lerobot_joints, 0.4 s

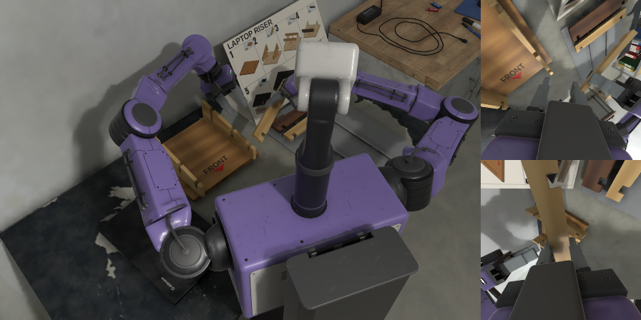R joints 72 61 112 117 -73 -66 110, 523 -116 184, 35 59 -73, -49 -54 -68, 33. L joints 116 11 55 63 3 -87 41, 557 -10 202, -23 -44 -87, -22 -85 48, 42. Torso joints 650. Base. Camera -364 242 1113, 61 -17 -77, -31 -95 -4
{"right_j1.pos": 72.0, "right_j2.pos": 61.3, "right_j3.pos": 111.9, "right_j4.pos": 116.8, "right_j5.pos": -72.5, "right_j6.pos": -65.7, "right_j7.pos": 109.5, "right_grip.pos": 35, "left_j1.pos": 116.0, "left_j2.pos": 10.7, "left_j3.pos": 54.6, "left_j4.pos": 63.2, "left_j5.pos": 3.0, "left_j6.pos": -87.4, "left_j7.pos": 41.4, "left_grip.pos": 45, "t1.pos": 649.5, "forward.pos": 0.0, "left.pos": 0.0, "turn_left.pos": 0.0}

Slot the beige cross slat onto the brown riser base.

{"right_j1.pos": 71.3, "right_j2.pos": 61.1, "right_j3.pos": 112.1, "right_j4.pos": 117.7, "right_j5.pos": -73.9, "right_j6.pos": -63.0, "right_j7.pos": 108.3, "right_grip.pos": 0, "left_j1.pos": 111.0, "left_j2.pos": 13.7, "left_j3.pos": 64.3, "left_j4.pos": 61.8, "left_j5.pos": 9.6, "left_j6.pos": -98.4, "left_j7.pos": 31.2, "left_grip.pos": 45, "t1.pos": 649.2, "forward.pos": 0.2, "left.pos": 0.0, "turn_left.pos": 0.0}
